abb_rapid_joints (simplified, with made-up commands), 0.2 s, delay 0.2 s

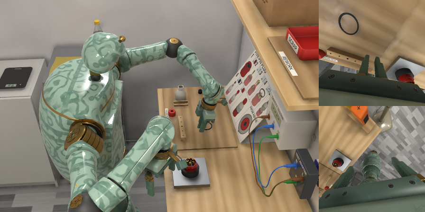R joints 135 77 -97 128 -117 137 -147, 334 -334 312, 0 0 -100, -50 -87 0, 110. L joints 101 33 -107 91 132 -93 98, 484 159 88, -20 -6 -98, 27 -96 0, 17. Torso joints 306. Base. Camera 386 -1090 1216, -6 78 -63, 100 6 -2
T_ROB_R: MoveAbsJ [135.1,76.9,-96.5,127.8,-116.7,137.2,-147.5], v10, fine, tool0;
T_ROB_R: g_MoveTo 110.0;
T_ROB_L: MoveAbsJ [101.3,33.1,-107.5,90.8,131.6,-92.9,97.5], v10, fine, tool0;
T_ROB_L: g_MoveTo 17.0;
Set_torso [305.9];
Set_base [0.0,0.0,0.0];

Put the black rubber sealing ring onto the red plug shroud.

T_ROB_L: MoveAbsJ [96.9,37.7,-105.9,78.2,136.6,-104.0,73.3], v300, fine, tool0;
Set_base [-0.1,0.0,0.0];
